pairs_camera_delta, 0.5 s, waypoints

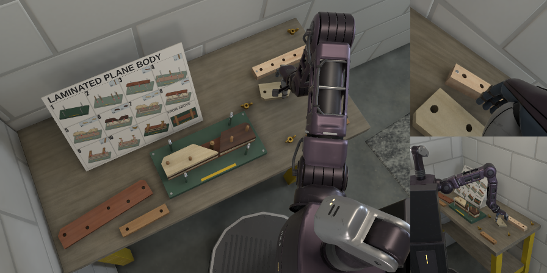R 257 -175 1274, -1 35 94, -14 -93 35, 68, tips 12 -1 105, 18 79 106, 3 80 105, -10 80 102, -23 79 90. Base. Camera 1177, 1 -35 -94

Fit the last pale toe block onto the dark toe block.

position x=-1 y=+11 z=+34 rotation rx=+0.0 ry=+0.1 rz=-0.2 grip=+1 thumb thumb_x=+0 thumb_y=+0 thumb_z=+0 index index_x=+0 index_y=+0 index_z=+0 middle middle_x=+0 middle_y=+0 middle_z=+0 ring ring_x=+0 ring_y=+0 ring_z=+0 little little_x=+0 little_y=+1 little_z=+0 | base forward=+0 left=+0 turn_left=+0.0
